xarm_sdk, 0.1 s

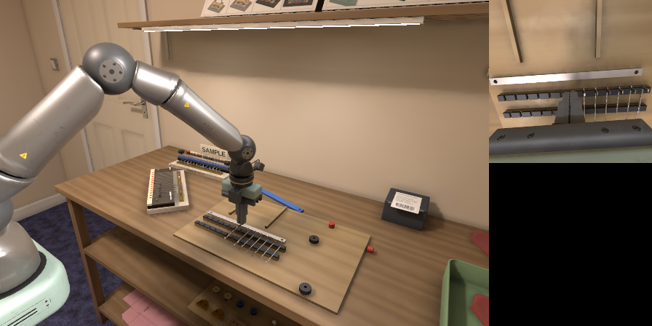R 539 -286 855, 0 0 -100, 4 -100 0, 1. Base. Camera -67 -711 1343, 76 52 -38, 57 -82 0
arm.set_servo_cartesian([539.1, -285.8, 855.3, -179.8, -0.2, 2.1])
arm.set_gripper_position(4)
base.move(0.0, 0.0, 0.0)

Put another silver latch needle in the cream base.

arm.set_servo_cartesian([541.8, -256.2, 885.4, -179.9, 0.0, 14.0])
arm.set_gripper_position(0)
base.move(0.0, 0.3, 0.0)
